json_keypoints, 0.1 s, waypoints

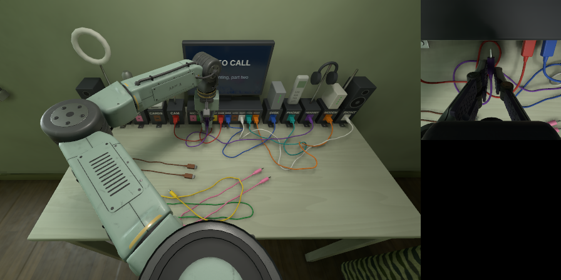R 755 14 60, 4 0 -100, 0 -100 0, 11. Base. Head 0 50. Camera 234 0 573, 65 0 -76, 0 -100 0
{"arm": {"points": [750.7, 13.4, 180.0, 755.0, 29.3, 60.2, 755.1, -1.4, 60.0]}, "base": [0.0, 0.0, 0.000], "head": [0.002, 0.868]}

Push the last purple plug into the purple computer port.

{"arm": {"points": [751.6, 14.8, 174.1, 756.7, 28.9, 54.2, 757.0, 1.2, 54.2]}, "base": [0.0, 0.5, 0.000], "head": [0.001, 0.864]}
